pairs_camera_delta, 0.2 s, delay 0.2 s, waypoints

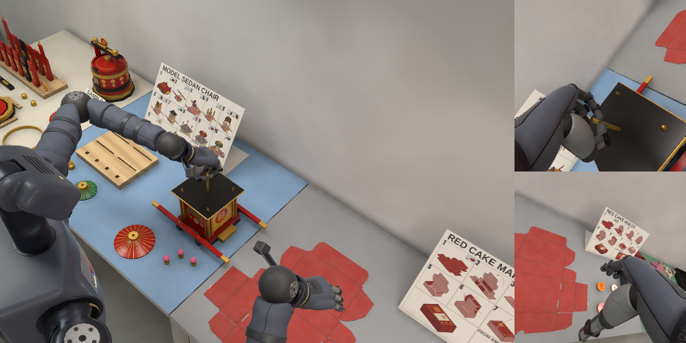R 114 302 1071, -6 68 73, 89 -29 34, 96, tips 15 -12 123, 21 106 124, 4 106 125, -13 107 122, -28 104 102. L -155 21 1518, -3 63 77, -87 36 -33, 0, tips 19 -35 107, 20 -53 109, 7 -45 63, -11 -43 56, -22 -42 51. Camera 1353, 6 -68 -73

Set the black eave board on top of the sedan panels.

R: position x=+0 y=+1 z=-1 rotation rx=+0.0 ry=-0.1 rz=-0.1 | L: position x=+0 y=+3 z=+3 rotation rx=+0.0 ry=+0.1 rz=+0.0 thumb thumb_x=+1 thumb_y=-11 thumb_z=-5 index index_x=+1 index_y=+11 index_z=-8 middle middle_x=+0 middle_y=+0 middle_z=+1 ring ring_x=+0 ring_y=+0 ring_z=+0 little little_x=+1 little_y=+0 little_z=+0
